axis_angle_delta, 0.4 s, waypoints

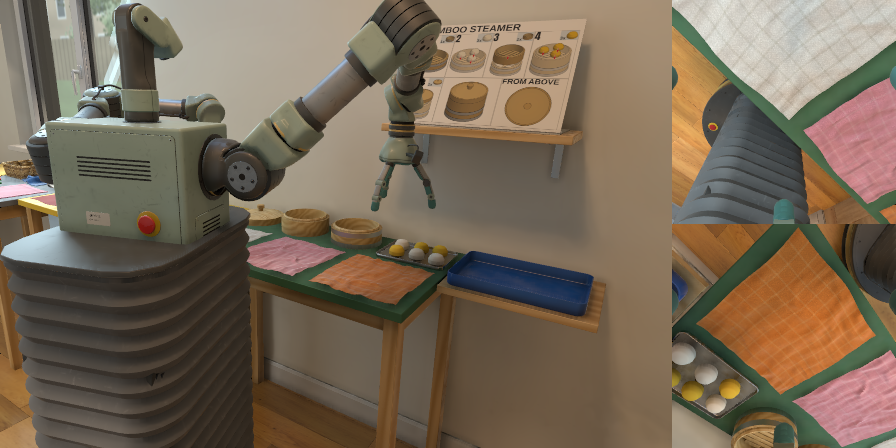R 309 -466 238, 0 0 -100, 0 100 0, 142, tips 0 -82 147, 71 41 147, -71 41 147. L 499 116 181, 0 0 -100, 87 -50 0, 142, tips 0 82 147, 71 -41 147, -71 -41 147. Base. Camera -761 -563 484, 94 21 -28, 23 -97 3

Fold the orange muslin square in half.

right position: 0.0 0.4 0.2; rotation: -1.00 0.09 -0.04 0.2
left position: 0.0 0.4 -0.1; rotation: -0.99 0.15 -0.05 0.2
base: -0.1 -1.1 -0.9
